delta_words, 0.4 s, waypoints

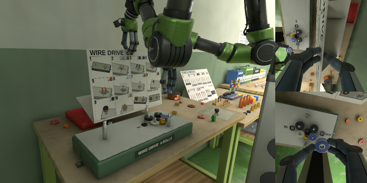R 135 167 729, 1 100 1, 56 -1 83, 28, tips 0 -22 145, 12 23 146, -12 23 147. L -40 11 818, 0 100 0, -64 0 77, 0, tips 0 8 145, 12 -8 146, -12 -7 146. Base. Camera 360, 1 24 97, 100 -3 0

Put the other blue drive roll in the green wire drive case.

R left 51 down 65 near 67 ccw 12 close 15t500511496i500492498m500490497 L up 1 near 1t500489495i500510496m500510495 B500500500
